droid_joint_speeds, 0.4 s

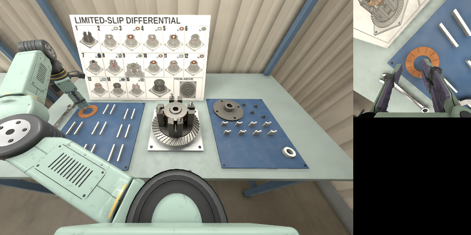R joints -73 101 86 51 84 100 67, 679 488 44, 0 0 -100, -71 -70 0, 46. Torso joints 589. Base. Head 0 50. Camera 233 0 458, 64 0 -77, 0 -100 0

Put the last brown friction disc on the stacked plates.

[-0.05, -0.07, 0.03, 0.11, 0.02, -0.07, -0.05, 0.62, 0.000, 0.000, 0.000, 0.000, 0.00, 0.00]
